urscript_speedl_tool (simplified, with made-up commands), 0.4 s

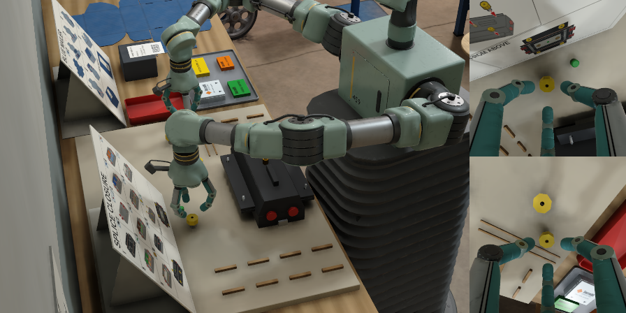R -173 1200 1709, 0 100 0, -25 0 97, 44, tips 0 -30 146, 26 15 146, -26 15 146. L -137 1200 1311, 0 100 0, -42 0 91, 44, tips 0 30 147, 26 -15 147, -26 -15 147. Base. Camera 1291, -2 62 78, 100 2 0

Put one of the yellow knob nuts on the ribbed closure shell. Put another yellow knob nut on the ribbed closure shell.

right: speedl(in_tool([-0.001, -0.003, 0.000, 0.00, 0.00, 0.00]), a=5)
right: rq_move(176)
right: set_thumb([0.000, 0.000, 0.000])
right: set_index([0.000, 0.000, 0.000])
right: set_middle([0.000, 0.000, 0.000])
left: speedl(in_tool([-0.001, -0.002, -0.001, 0.00, 0.00, 0.00]), a=5)
left: rq_move(177)
left: set_thumb([0.000, 0.000, 0.000])
left: set_index([0.000, 0.000, 0.000])
left: set_middle([0.000, 0.000, 0.000])
set_base([0.000, 0.000, 0.000])
